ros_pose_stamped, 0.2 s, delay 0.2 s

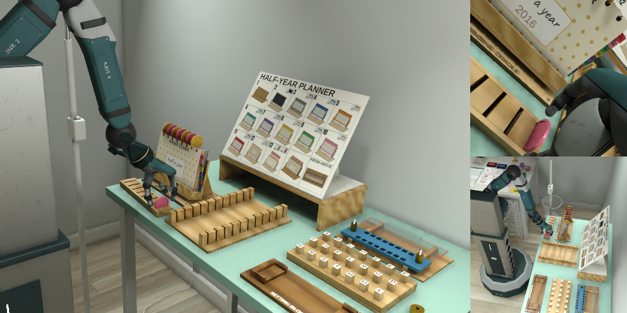R -3 -451 43, -8 1 -100, -6 -100 0, 35, tips 15 12 124, 15 81 125, 6 43 74. Base. Camera -1007 161 603, 71 -62 -34, -64 -77 5
pose: {position: {x: -0.0031, y: -0.4508, z: 0.0431}, orientation: {x: -0.999, y: 0.031, z: 0.038, w: 0.004}}
gripper: {position: 0.0350}
thumb: {thumb_x: 0.0149, thumb_y: 0.0123, thumb_z: 0.1240}
index: {index_x: 0.0154, index_y: 0.0810, index_z: 0.1250}
middle: {middle_x: 0.0060, middle_y: 0.0435, middle_z: 0.0739}
base: {forward: 0.0000, left: 0.0000, turn_left: 0.000}

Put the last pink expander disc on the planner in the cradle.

pose: {position: {x: -0.0028, y: -0.4505, z: 0.0359}, orientation: {x: -0.999, y: 0.031, z: 0.038, w: 0.003}}
gripper: {position: 0.0349}
thumb: {thumb_x: 0.0150, thumb_y: 0.0123, thumb_z: 0.1240}
index: {index_x: 0.0154, index_y: 0.0812, index_z: 0.1250}
middle: {middle_x: 0.0060, middle_y: 0.0436, middle_z: 0.0738}
base: {forward: -0.0002, left: 0.0000, turn_left: 0.000}
